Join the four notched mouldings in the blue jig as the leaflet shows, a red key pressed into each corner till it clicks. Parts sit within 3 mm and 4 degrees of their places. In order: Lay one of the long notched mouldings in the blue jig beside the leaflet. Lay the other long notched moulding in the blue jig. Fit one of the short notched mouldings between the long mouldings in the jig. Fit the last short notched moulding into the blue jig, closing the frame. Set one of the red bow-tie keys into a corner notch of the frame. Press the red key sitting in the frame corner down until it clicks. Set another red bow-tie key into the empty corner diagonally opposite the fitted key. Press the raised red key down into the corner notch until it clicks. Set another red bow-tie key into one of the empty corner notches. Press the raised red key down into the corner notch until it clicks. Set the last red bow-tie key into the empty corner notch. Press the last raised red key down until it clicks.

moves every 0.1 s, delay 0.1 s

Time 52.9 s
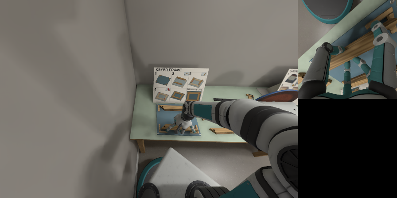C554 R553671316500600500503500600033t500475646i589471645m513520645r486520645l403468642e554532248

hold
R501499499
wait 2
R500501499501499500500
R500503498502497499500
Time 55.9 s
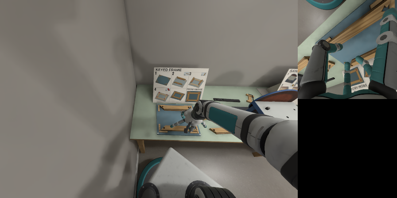C554 R567653320504597526500474597051t500466646i611464631m519527646r480528647l391465633e554529225

R543482506516500492500i503499497
R548487505512501491500i502499498
R552491503507501491500l498500498
R555495499502500492500i504499496
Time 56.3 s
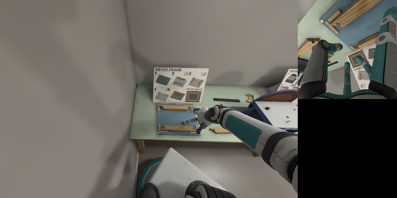C554 R587647323515589542496458591051t500466646i610464632m520527646r480527647l389464631e552529220

R556499496499500493500i504499496
R555503493496501494500l497499497
R554507490494501495500
R552512486492500496500
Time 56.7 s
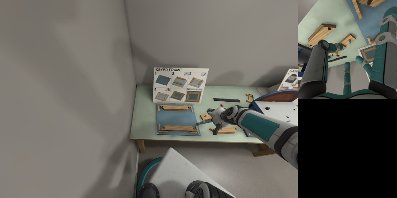C554 R610648321522590539492462592051t500466646i610464631m520527646r480527647l389464631e555529227

R550518483491500498500
R544523482491501500500
R537526482492501500500
R527524485495501500500
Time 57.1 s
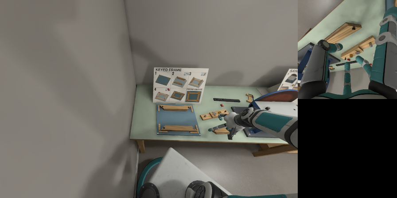C554 R629657313523593527492474596051t500466646i611464631m520527646r480527647l389464631e565531238

R517518489497501499500
R508511492
R503505496
hold
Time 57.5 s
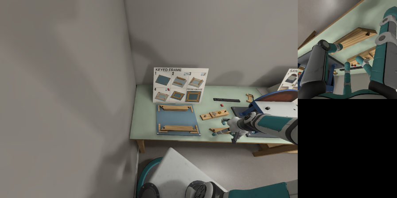C554 R634663310523594525493476597051t500466646i611464631m520527646r480527647l389464631e569532241

R501500499
hold
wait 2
R503503502495500505500i502499498r501499499l499499499
R507507505491500509500t500504499i500500499m498497499r503496499l501500500
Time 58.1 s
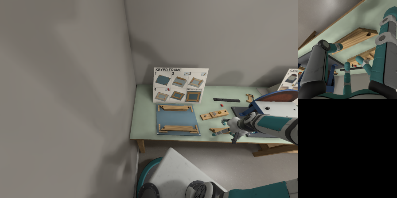C554 R634663310523594524493477597051t500466646i611464631m520527646r480527647l389464631e571533243

R509512506488500511500t500501500i502499498m500500501r501499500l499499498
R508515505488500512500t500499501i504499496r499501501
R506519504489500511500i503499497
R504522502490500509500i504499497r499501500
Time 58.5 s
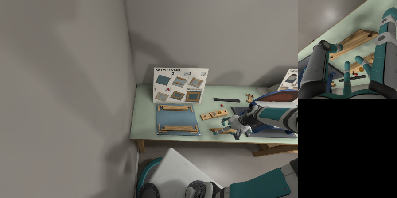C554 R637669312506600507495493600050t500467646i610464631m519527647r481526647l388463629e582539254

R502520500494500505500l499500500
R501516500498500502500i502499498l500500501
R500510499l500500501
R500505499
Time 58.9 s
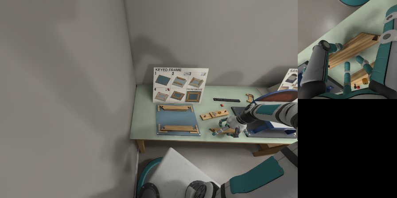C554 R637677313500600499496501600051t500467647i613463629m520527647r480527646l387463629e587544260

R500501499
R500500499l499500499
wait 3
Rt500504500m497496500r502498500
R499500499t500506500m497495500r504495500
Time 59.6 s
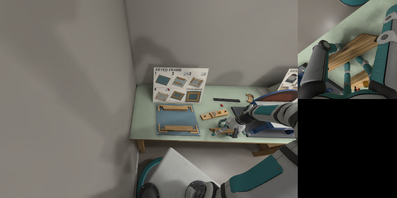C554 R637678313500600500496500600050t500467647i613463629m520527647r480527646l389464631e587544260

Rm496495500r506492501
Rt500506500m496495500r503496500
Rt500505500r503496500
Rt500504498m498496498r502496498l499500499
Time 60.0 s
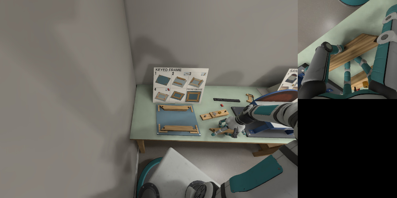C554 R637678313500600500496500600037t500473647i613463629m515522647r485522647l389464631e587544260

Rt500508495i497501503m495493495r505493495l502501501
Rt500510494i493502506m494491494r506491494l505502504
R500499499t500511495i493502506l506502505
Rt500512495i494502505m497493497r503492497l504501503
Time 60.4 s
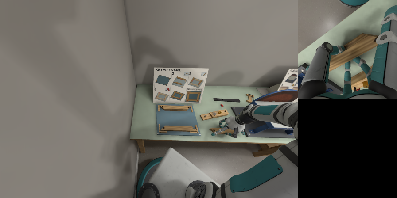C554 R637679313500600499496501600032t500474646i608465633m513520645r487520645l395466636e587544260

Rt500512494i494502505m497492497l502501502
Ri494502505m498492497l501500501
hold
Ri503499498l497499498
